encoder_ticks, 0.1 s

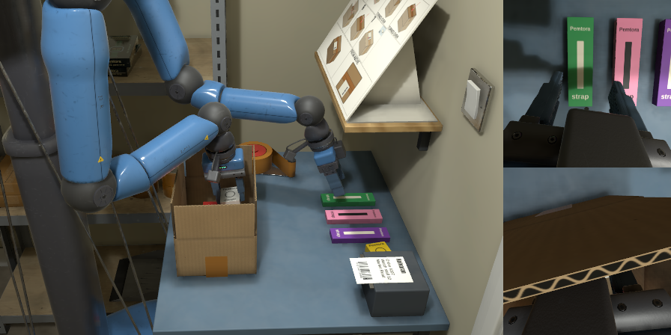R joints -45 -13 113 -1 -91 -44, 304 1 88, 14 10 -98, 99 -2 14, 46. L joints -17 13 78 -5 -68 9, 585 77 68, 40 -4 -92, -16 -99 -3, 62. Torso joints 784. Base. Camera 311 -1073 834, 4 85 -53, 100 -4 1
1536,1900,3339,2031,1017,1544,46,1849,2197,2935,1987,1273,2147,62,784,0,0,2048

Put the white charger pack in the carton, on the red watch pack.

1537,1903,3336,2031,1017,1543,56,1853,2226,2870,1980,1294,2188,62,784,0,0,2048
